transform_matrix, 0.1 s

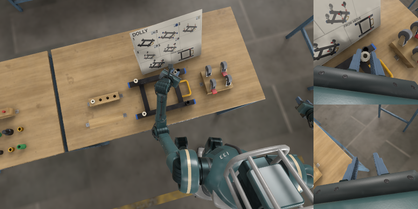R 393 -421 1060, 64 -25 -73, -36 -93 0, 38. L 569 243 988, 64 -37 -67, -50 -86 0, 23. Base. Camera 196 344 1990, 17 0 -98, 2 -100 0
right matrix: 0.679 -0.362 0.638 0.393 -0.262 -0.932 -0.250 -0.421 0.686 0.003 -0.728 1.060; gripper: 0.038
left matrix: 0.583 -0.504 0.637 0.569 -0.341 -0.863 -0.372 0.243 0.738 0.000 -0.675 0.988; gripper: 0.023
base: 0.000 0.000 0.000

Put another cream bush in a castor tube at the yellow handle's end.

right matrix: 0.679 -0.362 0.639 0.393 -0.262 -0.932 -0.250 -0.421 0.686 0.002 -0.728 1.060
left matrix: 0.579 -0.512 0.634 0.570 -0.347 -0.859 -0.377 0.240 0.738 -0.001 -0.675 0.986; gripper: 0.000
